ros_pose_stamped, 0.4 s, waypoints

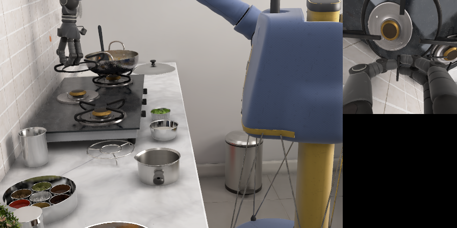R 885 172 242, 7 13 -99, -83 56 2, 0, tips 0 -15 158, 15 7 159, -15 7 159. Base. Camera 42 1925 658, 22 -92 -32, -98 -22 -4
pose: {position: {x: 0.8855, y: 0.1725, z: 0.2420}, orientation: {x: -0.468, y: 0.881, z: 0.043, w: 0.061}}
gripper: {position: 0.0001}
thumb: {thumb_x: 0.0000, thumb_y: -0.0152, thumb_z: 0.1583}
index: {index_x: 0.0152, index_y: 0.0074, index_z: 0.1590}
middle: {middle_x: -0.0152, middle_y: 0.0074, middle_z: 0.1591}
base: {forward: 0.0000, left: 0.0000, turn_left: 0.000}

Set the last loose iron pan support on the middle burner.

pose: {position: {x: 0.9143, y: 0.1610, z: 0.1732}, orientation: {x: -0.504, y: 0.860, z: 0.049, w: 0.065}}
gripper: {position: 0.0004}
thumb: {thumb_x: 0.0000, thumb_y: -0.0018, thumb_z: 0.1505}
index: {index_x: 0.0152, index_y: -0.0057, index_z: 0.1491}
middle: {middle_x: -0.0152, middle_y: -0.0023, middle_z: 0.1545}
base: {forward: 0.0000, left: 0.0001, turn_left: 0.000}
